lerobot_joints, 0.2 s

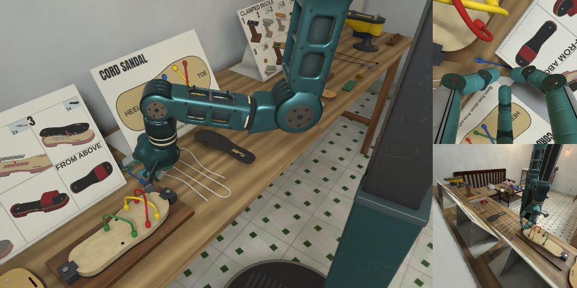R joints -33 -3 105 -1 -100 33, 415 152 123, 67 0 -74, 74 1 67, 18, tips 0 -17 153, 15 9 152, -15 9 152. Torso joints 833. Base. Camera -73 564 669, 42 -67 -62, -85 -52 -1
{"j1.pos": -33.2, "j2.pos": -3.2, "j3.pos": 104.7, "j4.pos": -1.4, "j5.pos": -100.1, "j6.pos": 32.6, "grip.pos": 12, "thumb_x.pos": 0.0, "thumb_y.pos": -17.1, "thumb_z.pos": 152.7, "index_x.pos": 14.8, "index_y.pos": 8.5, "index_z.pos": 152.3, "middle_x.pos": -15.4, "middle_y.pos": 8.9, "middle_z.pos": 152.5, "t1.pos": 832.9, "forward.pos": 0.0, "left.pos": 0.0, "turn_left.pos": 0.0}

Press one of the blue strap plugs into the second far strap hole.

{"j1.pos": -29.4, "j2.pos": -5.9, "j3.pos": 105.8, "j4.pos": 5.1, "j5.pos": -92.3, "j6.pos": 41.2, "grip.pos": 12, "thumb_x.pos": 0.0, "thumb_y.pos": -17.3, "thumb_z.pos": 152.8, "index_x.pos": 14.9, "index_y.pos": 9.0, "index_z.pos": 152.4, "middle_x.pos": -15.6, "middle_y.pos": 8.4, "middle_z.pos": 152.5, "t1.pos": 832.9, "forward.pos": -0.2, "left.pos": 0.0, "turn_left.pos": 0.0}
